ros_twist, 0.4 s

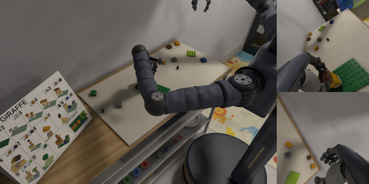R 569 -261 331, 0 0 -100, 91 42 0, 44, tips 15 17 124, 21 76 125, 4 76 125, -12 77 122, -28 79 109. L 532 215 121, 0 0 -100, -24 97 0, 26, tips 15 -25 124, 24 -66 125, 7 -66 125, -10 -42 56, -22 -41 51. Camera -72 937 889, 50 -51 -70, -71 -70 0

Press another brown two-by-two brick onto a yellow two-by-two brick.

right_twist: {linear: {x: 0.000, y: 0.000, z: 0.000}, angular: {x: 0.00, y: 0.00, z: 0.00}}
right_gripper: {position: 0.044}
right_thumb: {thumb_x: 0.000, thumb_y: 0.000, thumb_z: 0.000}
right_index: {index_x: 0.000, index_y: 0.000, index_z: 0.000}
right_middle: {middle_x: 0.000, middle_y: 0.000, middle_z: 0.000}
right_ring: {ring_x: 0.000, ring_y: 0.000, ring_z: 0.000}
right_little: {little_x: 0.000, little_y: 0.000, little_z: 0.000}
left_twist: {linear: {x: 0.000, y: -0.003, z: -0.014}, angular: {x: 0.01, y: -0.01, z: 0.13}}
left_gripper: {position: 0.011}
left_thumb: {thumb_x: 0.000, thumb_y: 0.000, thumb_z: 0.000}
left_index: {index_x: 0.000, index_y: 0.000, index_z: 0.000}
left_middle: {middle_x: 0.000, middle_y: 0.000, middle_z: 0.000}
left_ring: {ring_x: 0.000, ring_y: 0.000, ring_z: 0.000}
left_little: {little_x: 0.000, little_y: 0.000, little_z: 0.000}
